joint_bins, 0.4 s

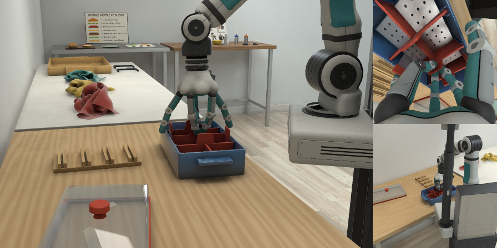R joints -17 -1 132 7 50 -101, 392 128 961, -6 7 -100, -41 91 9, 2, tips 0 -6 145, 90 -29 145, 6 8 147, -6 8 148, -90 -29 145. Torso joints 632. Base. Camera 196 1197 1262, 20 -94 -26, -98 -21 0

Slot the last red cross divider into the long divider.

128 130 129 128 126 128 0 129 117 135 128 128 128 136 140 137 120 139 136 128 128 128 128 128 128 128
